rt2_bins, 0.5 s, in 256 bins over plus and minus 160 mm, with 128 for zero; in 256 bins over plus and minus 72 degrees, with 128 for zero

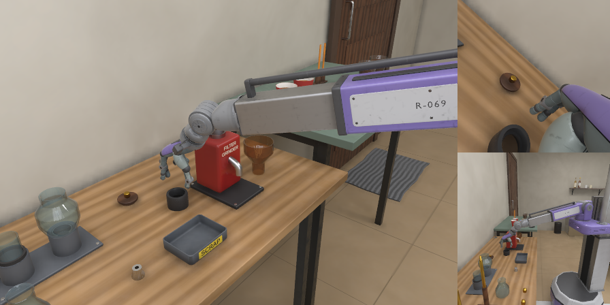R 815 36 85, 0 0 -100, 99 -16 0, 70, tips 15 5 122, 24 90 123, 6 89 123, -8 31 77, -18 32 69. Base. Camera 241 734 620, 45 -77 -46, -87 -49 -3

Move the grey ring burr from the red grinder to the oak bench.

0 119 105 215 128 128 137 101 128 132 128 128 123 128 128 125 128 128 128 128 128 128 128 128 128 128
